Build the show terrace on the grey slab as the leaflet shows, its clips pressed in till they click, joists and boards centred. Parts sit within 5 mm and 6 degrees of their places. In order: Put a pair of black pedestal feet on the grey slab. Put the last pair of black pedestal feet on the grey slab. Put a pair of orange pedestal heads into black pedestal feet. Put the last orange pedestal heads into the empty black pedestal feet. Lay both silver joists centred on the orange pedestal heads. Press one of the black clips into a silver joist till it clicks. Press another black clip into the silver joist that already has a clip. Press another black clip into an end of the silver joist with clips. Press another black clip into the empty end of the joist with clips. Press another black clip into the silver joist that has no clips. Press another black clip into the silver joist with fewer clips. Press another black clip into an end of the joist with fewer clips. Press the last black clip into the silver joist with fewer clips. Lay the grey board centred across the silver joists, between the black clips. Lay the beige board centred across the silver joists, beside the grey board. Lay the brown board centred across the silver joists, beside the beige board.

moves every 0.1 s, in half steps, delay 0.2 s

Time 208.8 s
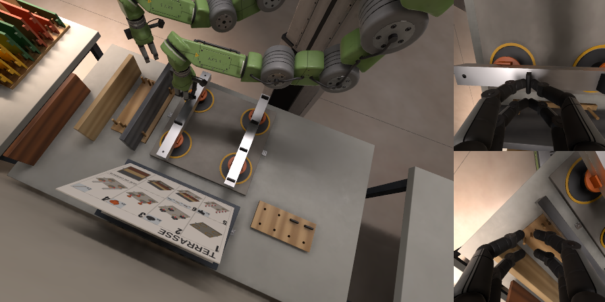C570 R430678415500600501546501411014t519485646i518515646m482515646r482485646e503637428 L469689378501600506461506408002t518507646i518489646m482494645r482503645e546629362

L503504500
L503510500
L503512500
L503510500
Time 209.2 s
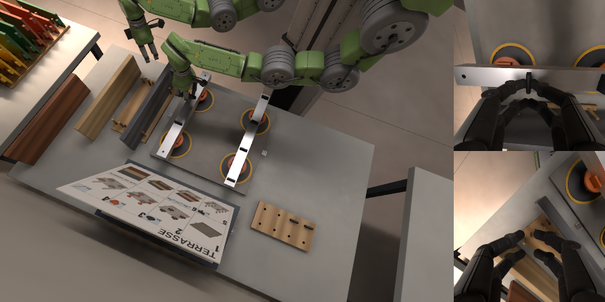C570 R430678415499600501546501411014t519485646i518515646m482515646r482485646e503637428 L469690378501600506461506408002t518507646i518489646m482494645r482503645e546629362

L503510500
L503514500
L504516498t500476486
L504516498
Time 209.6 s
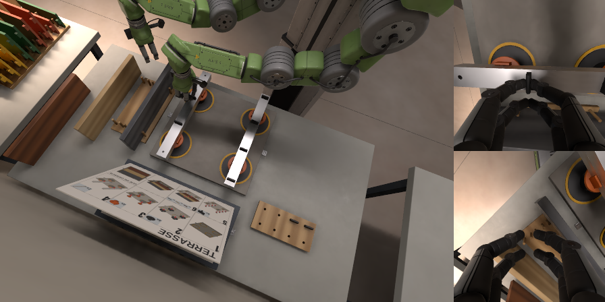C570 R430678415499600501546501411014t519485646i518515646m482515646r482485646e503637428 L469691378500600506461506408001t519507646i518489646m482494645r482503645e545629362

hold
L506516500
hold
hold
L503498500t500488494i500521490m500518490r500482490
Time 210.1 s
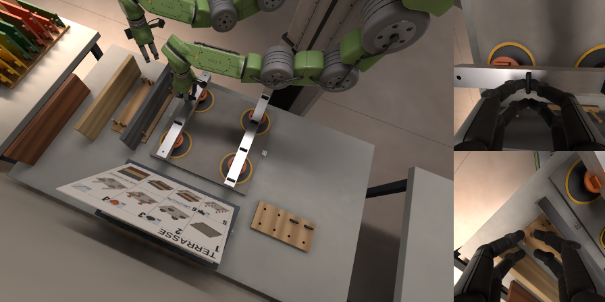C570 R430678415499600501546501411014t519485646i518515646m482515646r482485646e503637428 L469692378501600506461506408001t519507646i518489646m482494645r482503645e545629362

L504496498t500499500i500501500m500501500r500499500
Lt500501500i500499500m500499500r500501500
L506498500i500499500m500499500r500501500
Lt500502499i500499499m500499499r500501499
L504494498t500502499i500498499m500498499r500502499
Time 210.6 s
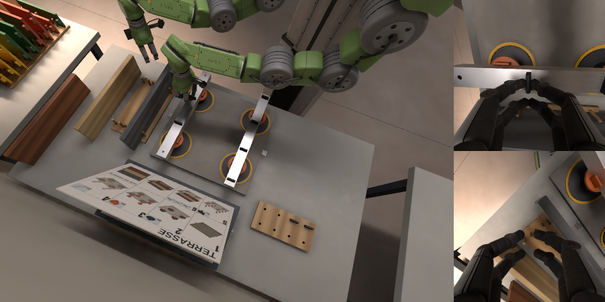C570 R430678415500600501546501411014t519485646i518515646m482515646r482485646e503637428 L469692378501600506461506408006t519509647i518487647m482492646r482506646e545629362

L505472494t500507500i500494500m500493500r500509500
L511450485m500493501r500510501
L530452457i500497500
L548470425499500499500i500501500m500497501
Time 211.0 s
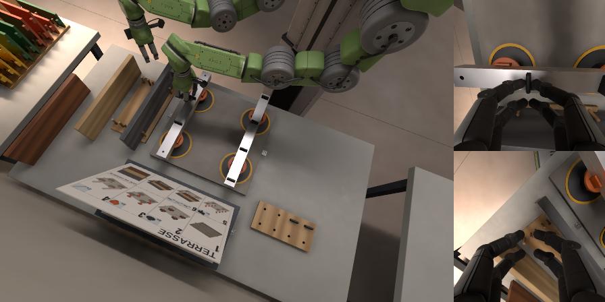C570 R430678415499600501546501411014t519485646i518515646m482515646r482485646e503637428 L470689378501600506461506408011t519512646i518485646m482489645r482508645e546629362

L558486409r500502500
L559494405
L559498407497500500500
L559500407
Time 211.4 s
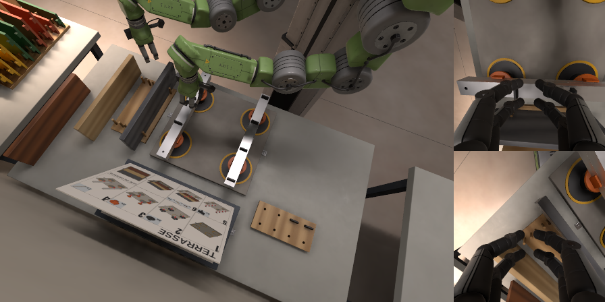C570 R430678415500600501546501411014t519485646i518515646m482515646r482485646e503637428 L478682364500600506461505408018t519517646i518483647m482484647r482516646e555628357

L561502409
L563502409
L565500410
L565500410
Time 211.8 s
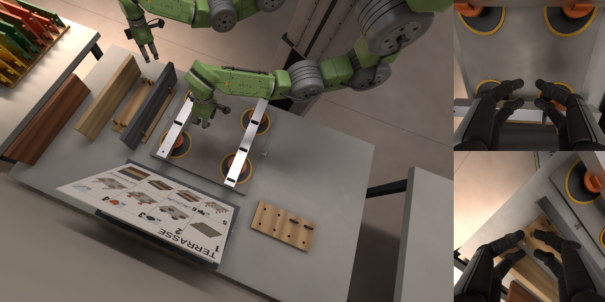C570 R430678415500600501546501411014t519485646i518515646m482515646r482485646e503637428 L490682344500600505461504408017t519517646i518483647m482484647r482517646e566631351

L566500411496500499500
L568500413
L571500416e528512493
Re499500499 L572500417e522514494
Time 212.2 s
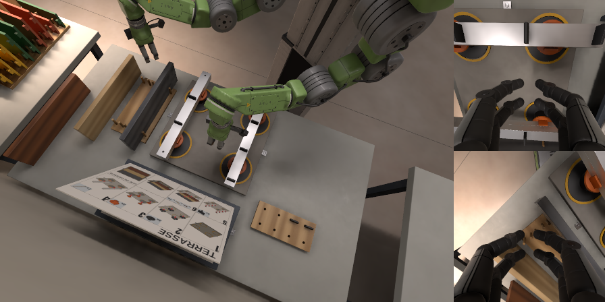C570 R430678415500600501546501411014t519485646i518515646m482515646r482485646e503637428 L504682324500600504461504408017t519517646i518483647m482484647r482517646e576632349

L572500417
L574500418497500500500
L577500421
L578500422
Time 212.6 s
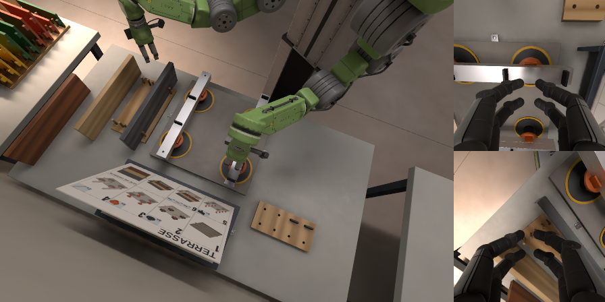C570 R430678415499600501546501411014t519485646i518515646m482515646r482485646e503637428 L521682304500600504461503408017t519517646i518483647m482484647r482517646e582635347

L580500424497500497500
L580500424
L581500425497500500500
L582502427497500500500
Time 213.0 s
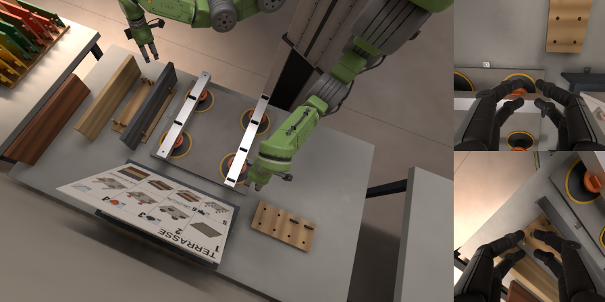C570 R430678415499600501546501411014t519485646i518515646m482515646r482485646e503637428 L538682287500600503461502408017t519517646i518483647m482484647r482517646e584636344

L582506427
L583512429
L580524432496500499500
L576536437
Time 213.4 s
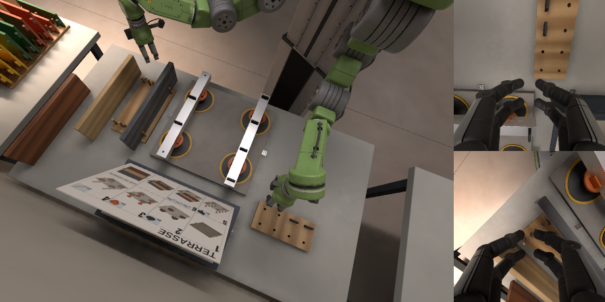C570 R430678415499600501546501411014t519485646i518515646m482515646r482485646e503637428 L556683271499600502461502408017t519517646i518483647m482484647r482517646e585638338

L565554446
L551568457
L530564476
L512550490
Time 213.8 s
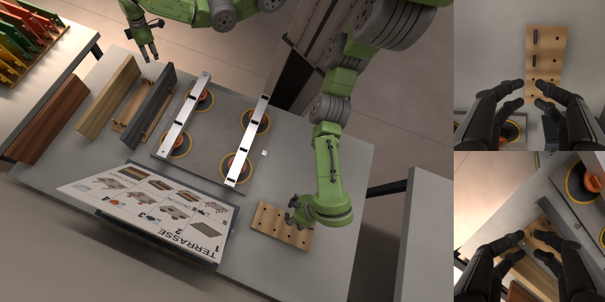C570 R430678415499600501546501411014t519485646i518515646m482515646r482485646e503637428 L571693258500600501461501408017t519517646i518483647m482484647r482517646e587643331

L503528497
L501510501
hold
hold
